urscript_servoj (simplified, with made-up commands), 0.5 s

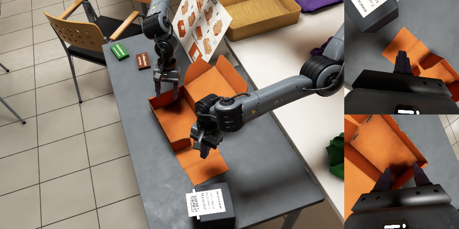R joints 54 40 -75 87 -62 -29 -100, 531 -201 106, 24 12 -96, 66 -74 7, 59. L joints 43 4 -32 53 -64 -71 -75, 603 95 103, 18 5 -98, 29 -96 0, 0. Torso joints 510. Base. Camera 959 528 1052, -32 -53 -79, -77 63 -11
right: servoj([0.9496, 0.7054, -1.3070, 1.5224, -1.0739, -0.4999, -1.7388])
right: rq_move(96)
left: servoj([0.7531, 0.0687, -0.5554, 0.9275, -1.1163, -1.2418, -1.3150])
left: rq_move(255)
set_torso([0.510])
set_base([0.000, 0.000, 0.0000])

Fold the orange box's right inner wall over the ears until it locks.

right: servoj([1.0411, 0.6118, -1.3724, 1.3821, -1.1886, -0.3494, -2.0449])
left: servoj([0.7946, 0.1911, -0.6965, 0.8844, -1.0854, -0.9747, -1.6860])
set_base([0.000, 0.000, -0.0001])
